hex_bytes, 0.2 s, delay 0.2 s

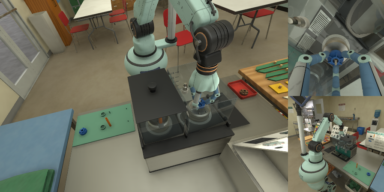R 156 431 368, 0 100 0, 41 0 -91, 37, tips 0 -28 146, 23 12 146, -23 13 146. Base. Camera 1418, -10 70 70, 99 15 0

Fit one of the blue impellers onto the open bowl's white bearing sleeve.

8007FF83C800800800D84800800800800800800800800800800800800
